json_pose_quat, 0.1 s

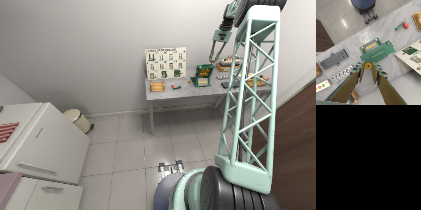R 972 -423 239, 0 0 -100, 61 80 0, 26. Base. Camera 57 201 741, 64 -8 -76, -12 -99 0
{"arm": {"position": [0.972, -0.423, 0.239], "rotation": [0.002, -0.320, -0.948, 0.001], "gripper": 0.026}, "base": [0.000, 0.000, 0.000]}

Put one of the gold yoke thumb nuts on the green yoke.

{"arm": {"position": [0.977, -0.427, 0.231], "rotation": [0.001, -0.320, -0.948, 0.001], "gripper": 0.018}}
